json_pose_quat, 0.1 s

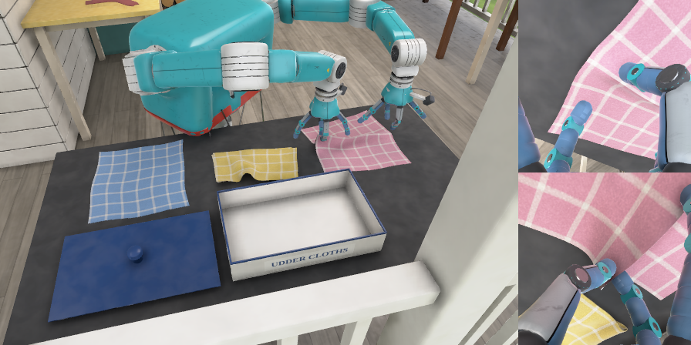R 421 7 46, 0 0 -100, 62 -79 0, 0, tips 0 4 122, 75 0 121, 0 17 122, -75 0 122. L 569 155 60, 0 0 -100, 62 -79 0, 36, tips 0 25 124, 96 0 109, 0 -25 124, -91 0 113. Base. Camera 786 -804 719, -43 59 -69, 82 57 -3
{"right": {"position": [0.421, 0.007, 0.046], "rotation": [0.002, 0.945, 0.327, 0.001], "gripper": 0.000, "thumb": [0.000, 0.004, 0.122], "index": [0.075, 0.000, 0.121], "middle": [0.000, 0.017, 0.122], "ring": [-0.075, 0.000, 0.122]}, "left": {"position": [0.569, 0.155, 0.060], "rotation": [0.001, -0.945, -0.326, 0.001], "gripper": 0.036, "thumb": [0.000, 0.025, 0.124], "index": [0.096, 0.000, 0.109], "middle": [0.000, -0.025, 0.124], "ring": [-0.091, 0.000, 0.113]}, "base": [0.000, 0.000, 0.000]}

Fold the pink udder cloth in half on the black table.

{"right": {"position": [0.424, 0.004, 0.039], "rotation": [0.002, 0.946, 0.323, 0.004], "thumb": [0.000, 0.014, 0.114], "index": [0.075, 0.000, 0.122], "middle": [0.000, -0.001, 0.113]}, "left": {"position": [0.567, 0.157, 0.063], "rotation": [0.001, -0.946, -0.325, 0.002], "gripper": 0.048, "thumb": [0.000, 0.030, 0.123], "middle": [0.000, -0.031, 0.123], "ring": [-0.094, 0.000, 0.110]}}
